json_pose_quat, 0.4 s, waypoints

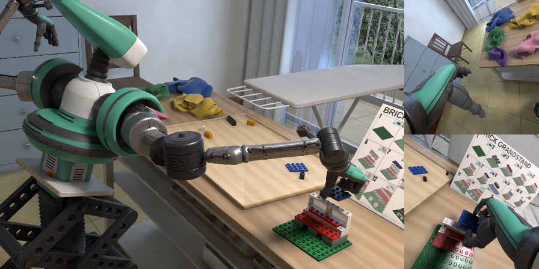R 370 -711 109, 7 16 -98, 98 -18 4, 26, tips 16 19 107, 17 76 108, 6 45 63, -10 43 56, -22 42 51. L 196 471 289, -2 0 -100, -90 -43 2, 96, tips 15 12 123, 21 -106 124, 4 -106 125, -13 -107 122, -28 -104 102. Base. Camera -658 -1230 719, 66 65 -39, 72 -70 5
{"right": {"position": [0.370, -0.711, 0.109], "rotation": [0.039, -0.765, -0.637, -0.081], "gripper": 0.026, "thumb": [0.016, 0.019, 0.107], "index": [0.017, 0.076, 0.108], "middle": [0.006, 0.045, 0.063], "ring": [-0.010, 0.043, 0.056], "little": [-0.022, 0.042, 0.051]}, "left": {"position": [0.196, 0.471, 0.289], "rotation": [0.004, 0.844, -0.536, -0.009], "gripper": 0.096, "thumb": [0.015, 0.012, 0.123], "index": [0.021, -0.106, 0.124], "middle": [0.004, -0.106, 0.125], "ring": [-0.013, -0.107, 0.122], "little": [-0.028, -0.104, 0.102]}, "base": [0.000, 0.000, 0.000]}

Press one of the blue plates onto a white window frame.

{"right": {"position": [0.355, -0.740, 0.096], "rotation": [0.041, -0.750, -0.655, -0.079], "gripper": 0.012, "thumb": [0.017, 0.027, 0.105], "index": [0.018, 0.068, 0.105], "ring": [-0.010, 0.044, 0.055], "little": [-0.021, 0.041, 0.053]}, "left": {"position": [0.196, 0.470, 0.289], "rotation": [0.003, 0.844, -0.536, -0.009]}, "base": [0.000, 0.000, 0.001]}
